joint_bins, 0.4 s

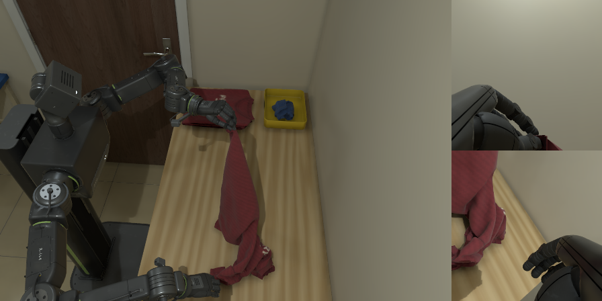R joints 78 77 -70 95 93 -62 -8, 535 -391 222, 0 0 -100, 91 42 0, 61, tips 13 2 104, 18 76 105, 4 76 105, -11 77 102, -23 78 91. L joints 105 34 -77 108 30 -60 71, 594 6 500, 74 -28 -61, -58 22 -79, 0, tips 15 -39 103, 17 -51 106, 2 -40 104, -11 -39 102, -24 -41 92. Torso joints 708. Base. Camera 628 -743 1265, -4 65 -76, 100 7 1

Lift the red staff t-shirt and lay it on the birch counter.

128 128 128 128 128 128 128 193 128 128 128 128 128 128 128 128 128 128 128 128 128 128 128 140 132 140 110 137 144 111 0 128 128 128 128 128 128 128 128 128 128 128 128 128 128 128 128 128 128 128
